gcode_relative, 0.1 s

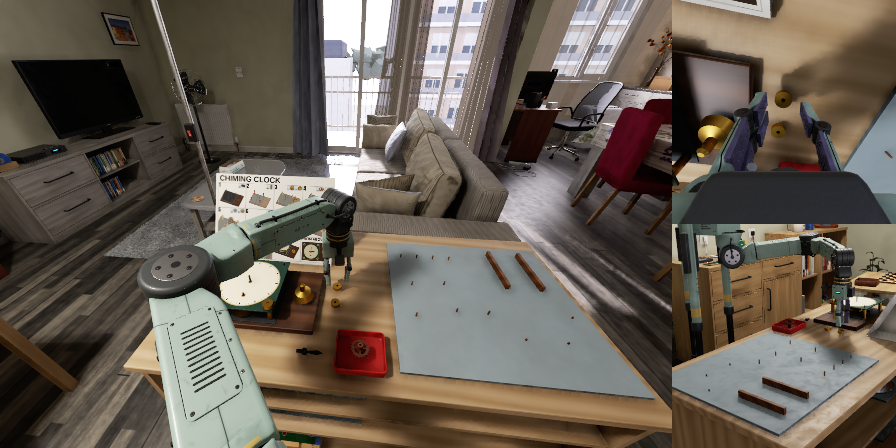R 772 -106 57, 0 0 -100, -11 -99 0, 42. Base. Camera 243 -14 605, 82 -13 -56, -16 -99 0

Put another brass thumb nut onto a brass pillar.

G91 G1 X0.2 Y0.9 Z-9.3
